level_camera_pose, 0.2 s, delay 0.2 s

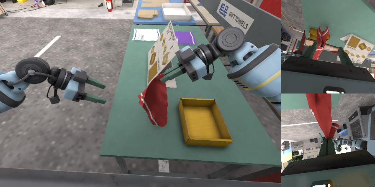R 78 287 327, -84 52 -16, 20 2 -98, 3. L -146 359 322, 75 65 15, -21 2 98, 69. Base. Camera 1395, 0 75 67, 100 0 0
R519572332416552484520502402003 L464590331575565515479502598069 B500500500

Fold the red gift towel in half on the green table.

R520571332410542489512500401005 L463589329581558511487500599069
